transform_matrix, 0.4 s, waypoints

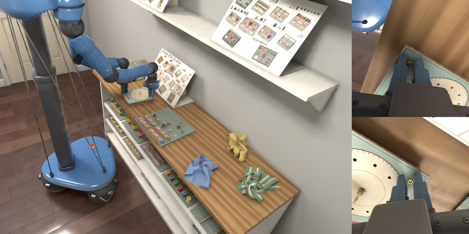R 541 -20 843, 0 -1 -100, 81 -58 1, 15. L 361 69 843, 0 0 -100, 84 54 0, 15. Base. Camera 120 -1501 1862, 31 73 -61, 94 -32 10
right matrix: 0.584 0.812 0.004 0.541 0.812 -0.584 -0.005 -0.020 -0.002 0.007 -1.000 0.843; gripper: 0.015
left matrix: -0.535 0.845 0.002 0.361 0.845 0.535 0.000 0.069 -0.001 0.001 -1.000 0.843; gripper: 0.015
base: 0.000 0.000 0.000

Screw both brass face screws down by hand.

right matrix: 0.584 0.812 -0.005 0.540 0.812 -0.584 0.004 -0.021 0.000 -0.006 -1.000 0.845; gripper: 0.000
left matrix: -0.535 0.845 0.002 0.361 0.845 0.535 0.000 0.069 -0.001 0.001 -1.000 0.845; gripper: 0.000
